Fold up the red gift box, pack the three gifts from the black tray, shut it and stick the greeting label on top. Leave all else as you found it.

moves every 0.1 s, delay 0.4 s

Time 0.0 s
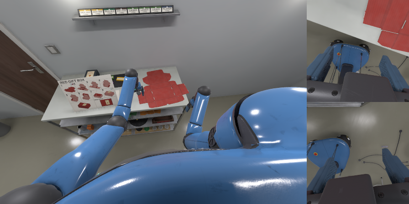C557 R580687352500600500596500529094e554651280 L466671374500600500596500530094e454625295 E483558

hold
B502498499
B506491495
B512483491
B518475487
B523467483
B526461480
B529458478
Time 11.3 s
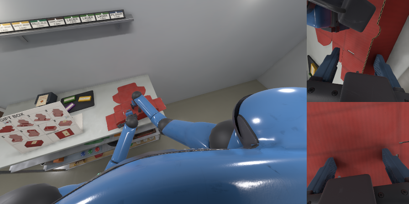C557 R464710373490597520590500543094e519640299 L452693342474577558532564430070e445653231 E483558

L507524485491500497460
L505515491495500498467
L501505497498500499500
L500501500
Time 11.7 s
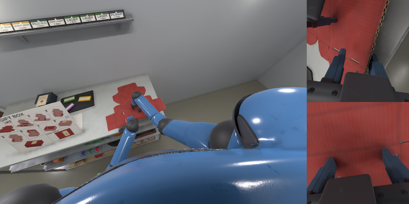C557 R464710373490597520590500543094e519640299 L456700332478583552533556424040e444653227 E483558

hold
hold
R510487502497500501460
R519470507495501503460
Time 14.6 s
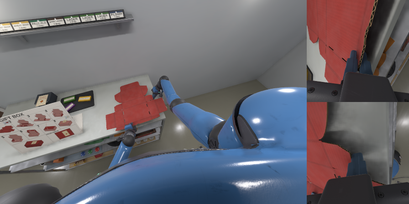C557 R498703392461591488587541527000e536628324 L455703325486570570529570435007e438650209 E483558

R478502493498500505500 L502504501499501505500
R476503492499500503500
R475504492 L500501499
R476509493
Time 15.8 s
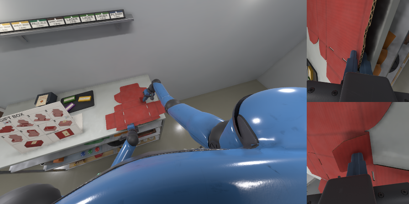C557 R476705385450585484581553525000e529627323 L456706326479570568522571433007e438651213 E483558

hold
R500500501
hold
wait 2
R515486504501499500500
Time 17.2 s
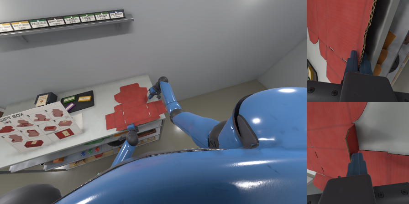C557 R492695384452587494583548530000e536637312 L455706326479570568522571433007e438651213 E483558

R528498462524505489500 L499495499502500495500
R527499460524504489500 L499495499502499495500
R524502459523503490500 L499496499501499496500
R519507458521503490500 L499496500501500496500
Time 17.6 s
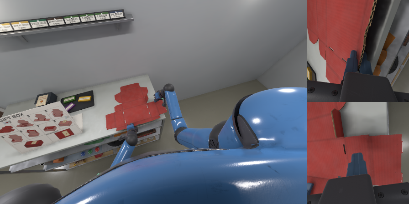C557 R505691373462591519589529535000e543649288 L455705325482571568523571433007e438650212 E483558

R515513458519503492500 L499497500501500496500
R515520458517503494500
R504519464513501496500
R484512477
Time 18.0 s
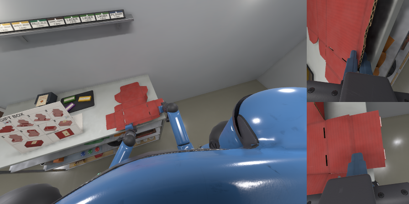C557 R516691356478582552594502535000e551652253 L455703325486570570528570435007e438650210 E483558

R471505489
R467500496500500500500
R474493503
R487484513
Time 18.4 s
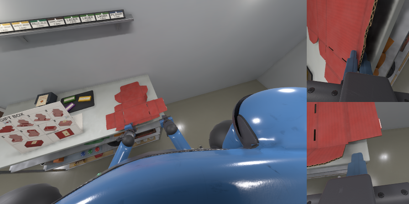C557 R519699339486570570594487531000e565645230 L455703325487570570529570435007e438650209 E483558

R492479519
R487478519
R478482514 L501501499500501500500
R472488507
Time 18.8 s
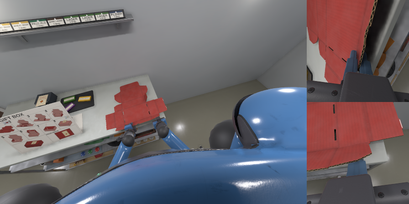C557 R507697338487570570594487531000e570647238 L455703325487570570530570435007e438650208 E483558

R469494500 L500501500
R468499495
R475501494
R489501496
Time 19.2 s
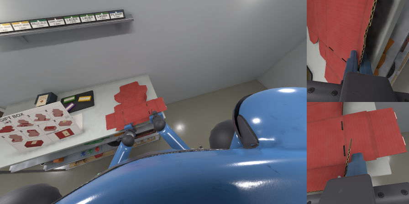C557 R500688346486570570594487531000e564650245 L455703325487570570530570436007e438650209 E483558

R507500501
R526500505
R537503505
R540510503501500500500
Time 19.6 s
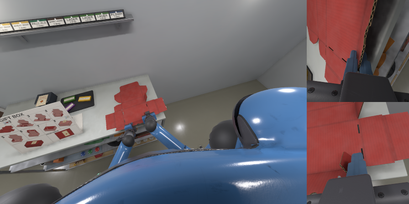C557 R489688344487570570594487531000e560651253 L455703325487570570529570435007e438650209 E483558

R537515501502500500500
R535519501503500501500
R534521502503500501500
R534521502503500501500
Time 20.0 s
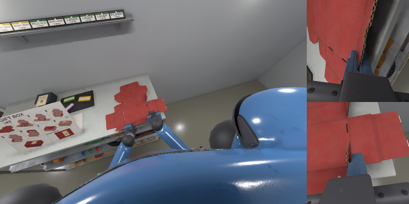C557 R500689346486570570594487531000e562650248 L455703325487570570529570435007e438650209 E483558

R532522505504500501500
R528523510505499501500
R517518519505499501500
R502509531504500501500
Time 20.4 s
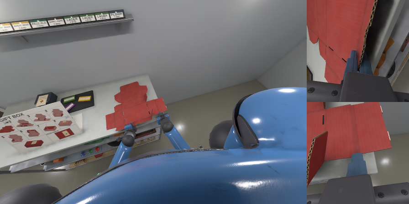C557 R516698347485567572594487531000e564647236 L455703325487570570529570435007e438650209 E483558

R493494529
R491477513501500500500
R490471500501500501500 L501501500
R488476495500500503500 L502502498499502501500
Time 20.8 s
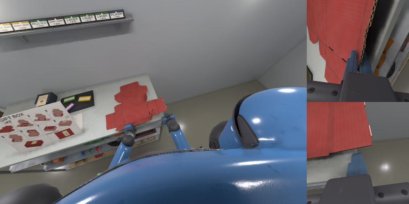C557 R525706353483562577594487531000e556647233 L455703325487570570529570435007e438650209 E483558

R484481494500500504500 L502504499499502503500
R480485494500500504500 L503504500499501504500
R477489494500500505500 L503504501498501504500
R474492493500500505500 L502504501498502504500
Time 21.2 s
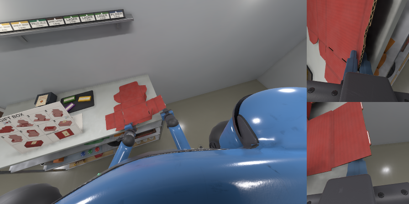C557 R521698358482560578594488531000e556649237 L454703325486570570530570436007e438650209 E483558

R472494492500499504500 L502504501499502503500
R470497491500499504500 L502503500499502503500
R469500490500500504500 L502502499499502502500
R467500490
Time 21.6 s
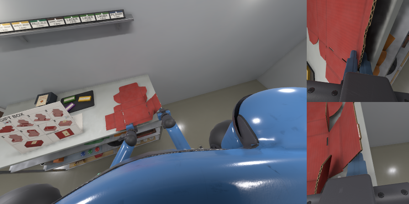C557 R512692355478559578595495531000e559648238 L455705325481571568526571434007e438650211 E483558

R466501490
R466505489
R473506492
R486503496
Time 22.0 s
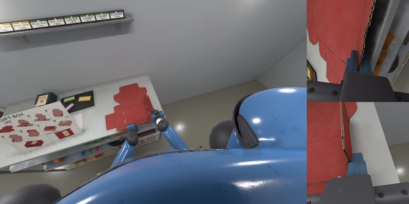C557 R499690351475557578595500531000e563649242 L455706326479571568522571433007e438651213 E483558

R495500499 L501500500499501501500
hold
hold
R511496502500499501524
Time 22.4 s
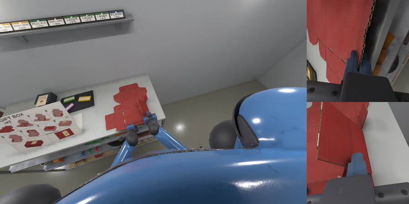C557 R487692347475557578595499531000e563651250 L455706325480570568522571433007e438651212 E483558

R522493505499498500500
R528494505
R528495502499499500500
R529496489498499499500
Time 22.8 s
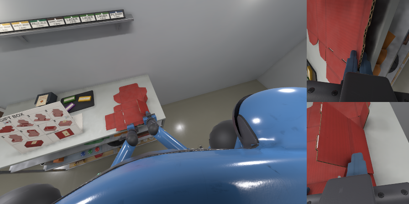C557 R487692347475557578595500531000e563651250 L455706325480571568522571433007e438651212 E483558

R529497476498497496500
R519498469501490487500 L500501500
R507498470505482478500
R498499475507477474500
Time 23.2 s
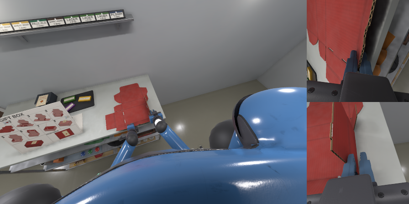C557 R499689348473559576594500533019e565649243 L456706325480571568522571433007e438651212 E483558

R492499480507476473500
R488499482508476473500
R486501483507475473500
R483504486507475473500
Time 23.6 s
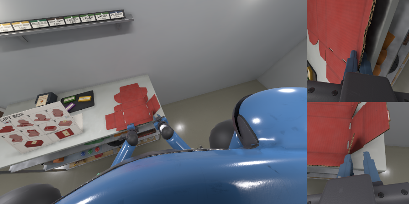C557 R505688335473563573583477550024e573644234 L456706326480571568522571433007e438651213 E483558

R480507490507476473500
R476510493506476473500
R473514498505477474500
R475521508504482479500
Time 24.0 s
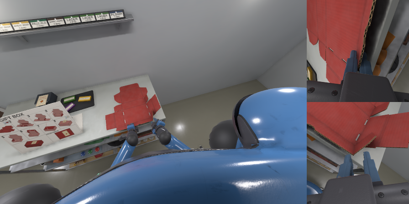C557 R500688327473566570542442570024e580643238 L456706326480571568522571433007e438651213 E483558

R479526517503488485500
R484529523501494492500
R489527525500498498500
R495516516
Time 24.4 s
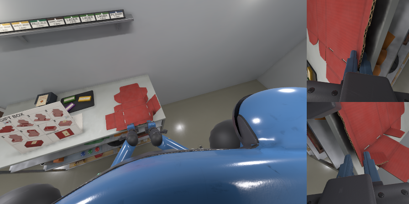C557 R489694325475569568490429569024e576647248 L456706326480571568522571433007e438651213 E483558

R499505505
hold
hold
hold
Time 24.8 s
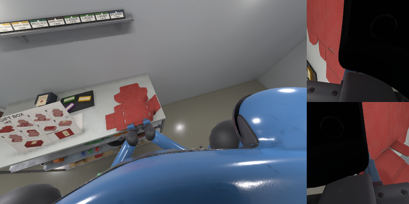C557 R483706335477571567476429567024e563651253 L456706325480571568522571433007e438651213 E483558

hold
R502500500500501500476 L500501500499500502517
R503500500
hold
L500499498
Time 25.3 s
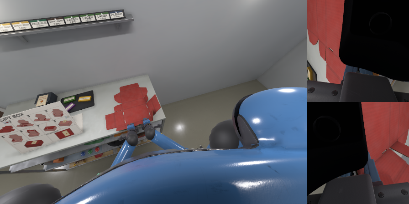C557 R483706335477571567477429567024e562651253 L456706326480571568522571433007e438651213 E483558

L503488489
L506477479
R500500499 L508473474
L507474475
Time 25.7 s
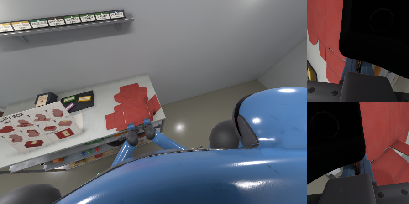C557 R484706335478571567477429567007e563651253 L456706325480571568521571433018e438651213 E483558

L504484485
hold
hold
hold
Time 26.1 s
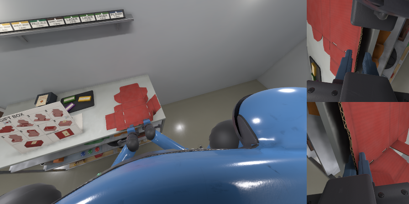C557 R484706335478571567477429567007e563651253 L459696316479571567521571432024e433649208 E483558

hold
hold
L483486501498495495476
L465474503495489490500
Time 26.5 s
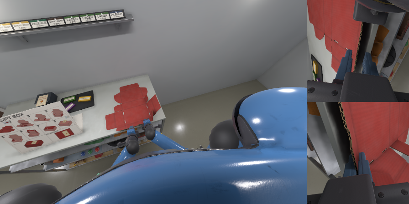C557 R483706335478571567477429567007e563651253 L459694314479571567521571432024e430648206 E483558

L460478509492483486500
L462487516490478482500
L463491519489476480500
L463492519489476480500
R501498501499500502500 L463492519489477481500
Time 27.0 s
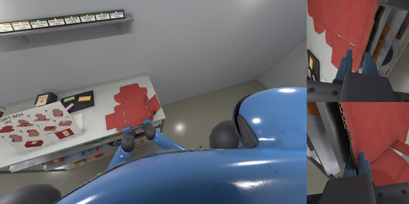C557 R484706335478571567477429567007e563651253 L452688314479575563531566432024e434648203 E483558

R501497500499501504500 L464493520489477481500
R501496500499501504500 L466496523489476480500
R501495500499501504500 L469500527489476480500
R501496500499501505500 L473508534489477480500
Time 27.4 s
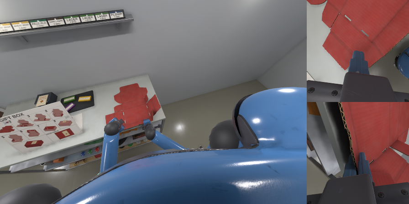C557 R483706335478571567477429567007e563651253 L435683322485589544570540441000e445652219 E483558

R502497500499501505500 L476514540489477481500
R502496501499501504500 L478515542490478481500
R501496501499501504500 L481515541491479482500
R501497500499501503500 L483513536492481485500
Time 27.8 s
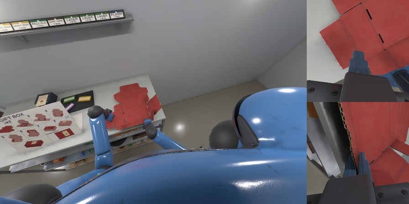C557 R484705335474571566482429568007e564651251 L420682332502597526594506468000e441651245 E483558

L485511531493484487500
L487510528494485488500
L491515520496489491500
L497523509
